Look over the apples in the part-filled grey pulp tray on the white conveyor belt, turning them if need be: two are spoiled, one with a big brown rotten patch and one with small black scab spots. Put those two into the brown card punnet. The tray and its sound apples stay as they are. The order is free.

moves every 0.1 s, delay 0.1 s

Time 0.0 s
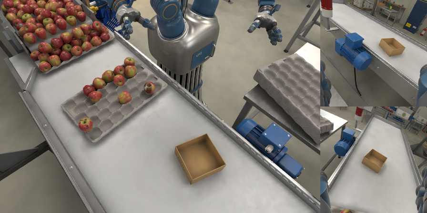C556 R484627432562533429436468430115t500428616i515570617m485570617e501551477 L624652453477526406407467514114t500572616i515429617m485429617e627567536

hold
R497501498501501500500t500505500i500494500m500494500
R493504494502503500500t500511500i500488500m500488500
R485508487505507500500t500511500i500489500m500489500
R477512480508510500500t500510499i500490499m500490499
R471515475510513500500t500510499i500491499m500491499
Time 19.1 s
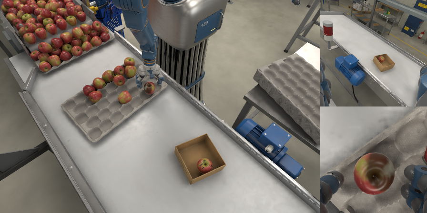C556 R489704426496597476401494490074t500451616i515547617m485548618e482580409 L624602453477526406407467514114t500572616i515429617m485429617e627517536

R499512499t500505500i500495500m500495500
R500507499t500505500i500495500m500495500e506507498
Rt500505500i500495500m500495500e505504499
Rt500505500i500495500m500495500
Rt500505500i500495500m500495500
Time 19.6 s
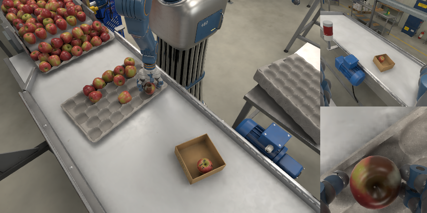C556 R489709426496597476401494490062t500457616i515541617m485542618e484586409 L624601453477526406407467514114t500572616i515429617m485429617e627517536

Rt500505500i500495500m500495500
Rt500501500i499500500m500495500
Ri500501500m500494500
R500500500m500494500
Rt500504499i500497499m500499499
Rt500507498i500495499m500497498
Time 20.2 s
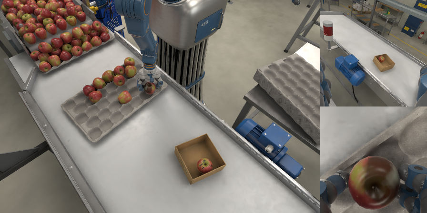C556 R489709426496597476401494490056t500460616i515539617m485536618e484586409 L624602453477526406407467514114t500572616i515429617m485429617e627517536

Rt500509498i500493499m500495498
Ri500494499
hold
R500498500
R500493500
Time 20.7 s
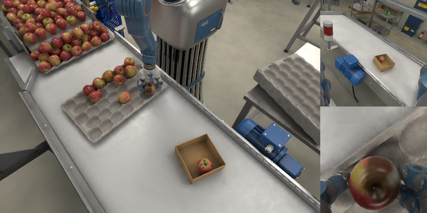C556 R489709426496597476401494490053t500462616i516538617m485536617e484586409 L624602453477526406407467514114t500572616i515429617m485429617e627517536

R500486500i499494499
R500473500
R501461499500499500500
R504455493500497500500
R510455484499496499500
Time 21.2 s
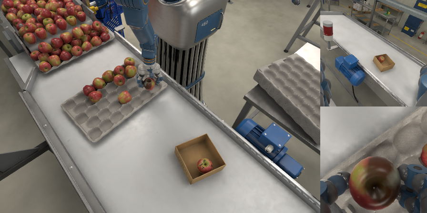C556 R489698425496597476401494489053t500462616i516538617m485536617e484574409 L624602453477526406407467514114t500572616i515429617m485429617e627517536

R517463472499496499500 L500500500
R522474463500496499500
R526486457500496499500
R527494454499496499500
R527497454499496499500
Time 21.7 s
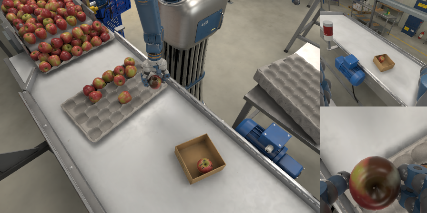C556 R499681410500597475402495482053t500462616i516538617m485536617e493552413 L624602453477526406407467514114t500572616i515429617m485429617e627517536

R527498455499496499500
R527498455499496499500
R527497454499496499500
R527497454499496499500
R527498455499496499500m502495499
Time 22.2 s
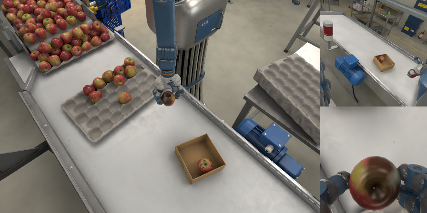C556 R513680384504596474403497474053t500462616i516538617m485536617e506552411 L624602453477526406407467514114t500572616i515429617m485429617e627517536

R527498455500497499500
R527498454499497498500
R527499454499496499500
R526501455499496499500
R527503455499496499500
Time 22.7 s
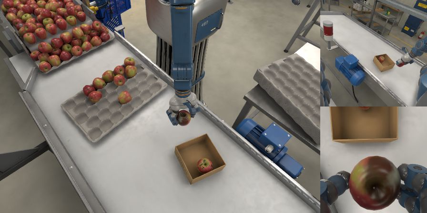C556 R528680359507596474405498468053t500462616i516538617m485536617e518559409 L624602453477526406407467514114t500572616i515429617m485429617e627517536

R525507458499496499500e510535494
R521512465499496499500e507538495
R513516474e506537497
R507514486499499499500
R502511495i498494499
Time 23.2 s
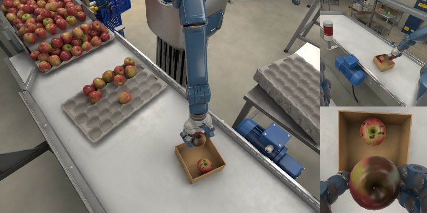C556 R540685339510596474408500462053t500462616i516538617m485536617e525578406 L624602453477526406407467514114t500572616i515429617m485429617e627517536

R500505499
R500501501499500500500
hold
hold
R499505500
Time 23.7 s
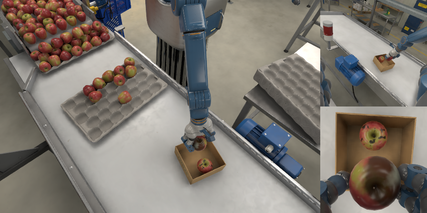C556 R541689337511596473408500461053t500462616i516538617m485536617e525582406 L624602453477526406407467514114t500572616i515429617m485429617e627517536

R499513500
R500525500
R500532500
R500533501
R500529501
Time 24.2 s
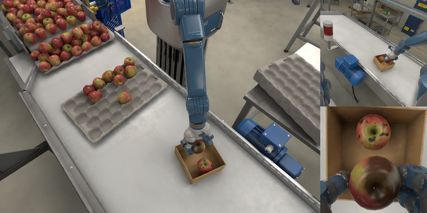C556 R541699337511596473408500461053t500462616i516538617m485536617e525593406 L624602453477526406407467514114t500572616i515429617m485429617e627518536

R499524501
R499518500
R499512500
R500507500
hold
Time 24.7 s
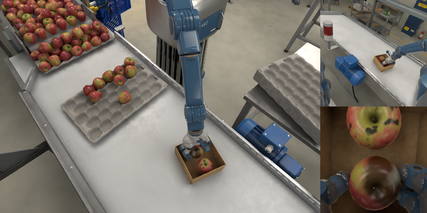C556 R540711337511596473408500461053t500462616i516538617m485536617e524608409 L624602453477526406407467514114t500572616i515429617m485429617e627517536

hold
hold
Rt500503500i499497500m501497500
Rt500500501i500499500m500499500
Rt500499500i500501500m500501500
Rt500499500i500502500m500502500
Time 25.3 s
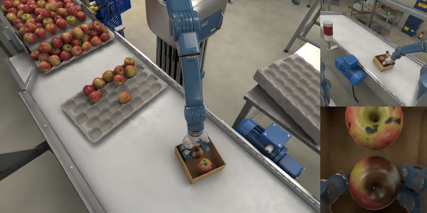C556 R541712337511596473408500461054t500461616i516538617m485537617e524609410 L624602453477526406407467514114t500572616i515429617m485429617e627518536

Rt500498499i500503500m500503500
Rt500497500i500503500m500503500
Rt500495500i500505500m500506500
R500498501i499503500m500505500
R500493501
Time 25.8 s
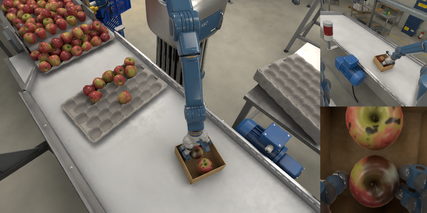C556 R541711337511596473408500461061t500458616i516542617m485540617e524609410 L624602453477526406407467514114t500572616i515429617m485429617e627518536

R500485500t500498500i499502500m500503500
R500472500t500493500i500507500m500508500
R499460501t500488500i500512500m500513500
R498451504t500484500i500516500m500516500
R498448509
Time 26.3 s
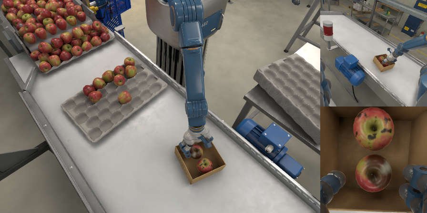C556 R541697338511596473408500461080t500448616i515550618m485551618e525587406 L624602453477526406407467514114t500572616i515429617m485429617e627518536

R496451518
R494457527
R493467530
R493476528
R495486521
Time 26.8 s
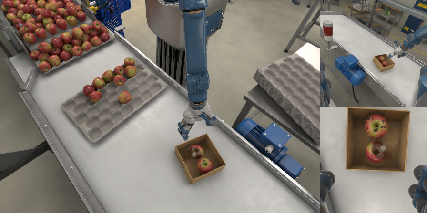C556 R538675350511595472408500461100t500438616i515560617m485560618e522559410 L624602453477526406407467514114t500572616i515429617m485429617e627518536

R497492513
R498497506
hold
R500500501
hold
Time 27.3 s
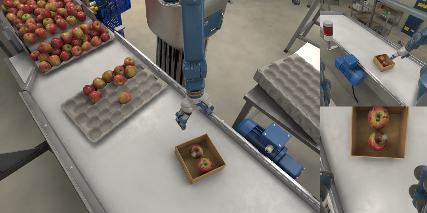C556 R537672354511596473408500461100t500438616i515560617m485560618e522555411 L624602453477526406407467514114t500572616i515429617m485429617e627518536

hold
hold
hold
hold
hold
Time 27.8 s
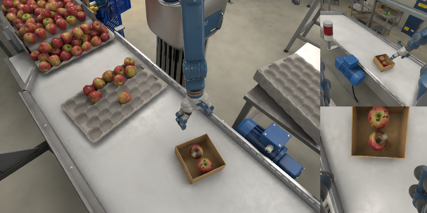C556 R537672354511596473408500461100t500438616i515560617m485560618e522555411 L624602453477526406407467514114t500572616i515429617m485429617e627518536

hold
hold
hold
hold
hold
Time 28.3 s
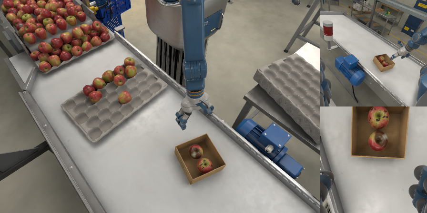C556 R537672354511596473408500461100t500438616i515560617m485560618e522555411 L624602453477526406407467514114t500572616i515429617m485429617e627518536

done
